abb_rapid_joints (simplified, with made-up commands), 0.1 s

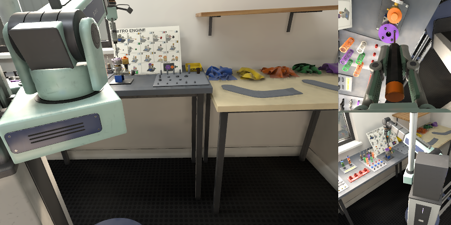R joints -65 108 67 67 0 -108 -107, 291 511 1085, 0 0 -100, -14 -99 0, 17. Torso joints 642. Base. Camera 68 -543 1161, 39 81 -44, 89 -45 -5
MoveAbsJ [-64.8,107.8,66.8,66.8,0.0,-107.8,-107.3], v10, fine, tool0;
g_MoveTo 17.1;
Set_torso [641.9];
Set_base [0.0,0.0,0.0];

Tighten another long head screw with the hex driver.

MoveAbsJ [-64.8,107.8,66.8,66.8,0.0,-107.8,-149.3], v10, fine, tool0;
g_MoveTo 0.0;
